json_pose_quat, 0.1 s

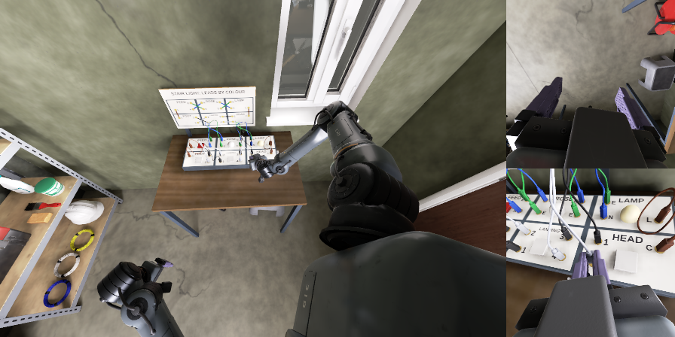R 398 -606 876, 56 -58 -59, -72 -69 0, 12. L 492 63 951, 0 0 -100, 0 -100 0, 94. Base. Head -69 57. Camera 185 -65 1668, 20 -50 -84, -93 -36 0
{"right": {"position": [0.398, -0.606, 0.876], "rotation": [0.177, 0.820, -0.350, 0.417], "gripper": 0.012}, "left": {"position": [0.492, 0.063, 0.951], "rotation": [0.000, -1.000, 0.000, 0.000], "gripper": 0.094}, "base": [0.000, 0.000, 0.000], "head": [-1.200, 0.998]}

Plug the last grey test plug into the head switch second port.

{"right": {"position": [0.398, -0.607, 0.871], "rotation": [0.176, 0.820, -0.350, 0.417], "gripper": 0.000}, "head": [-1.199, 0.999]}
